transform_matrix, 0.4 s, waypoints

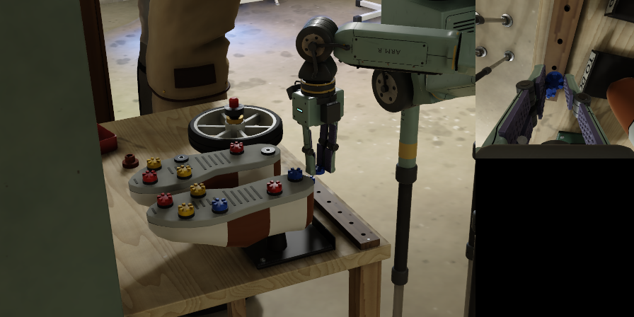R 510 107 78, 1 0 -100, 99 11 1, 23. Base. Camera 1219 1278 756, -38 -82 -44, -90 44 -5
matrix: -0.113 0.994 0.006 0.510 0.994 0.113 0.001 0.107 0.000 0.006 -1.000 0.078; gripper: 0.023
base: 0.000 0.000 0.000

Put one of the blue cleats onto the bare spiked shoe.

matrix: -0.822 0.570 0.003 0.513 0.570 0.821 0.004 0.106 0.000 0.005 -1.000 0.138; gripper: 0.017
